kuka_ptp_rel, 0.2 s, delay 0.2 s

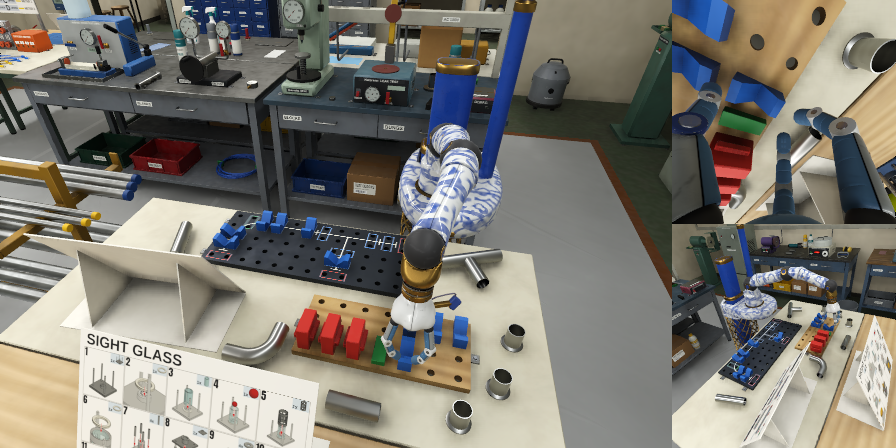R joints -10 67 -37 39 36 70 -14, 747 -21 83, 18 -1 -98, 98 1 18, 67, tips 0 -82 146, 18 11 147, -18 10 146. Torso joints 537. Base. Camera 1293 -19 818, -77 -21 -60, -26 97 -1

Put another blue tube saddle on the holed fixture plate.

PTP_REL {A1 0.17, A2 0.03, A3 0.01, A4 -0.22, A5 -0.01, A6 0.15, A7 -0.04}
GRIP(66.9)
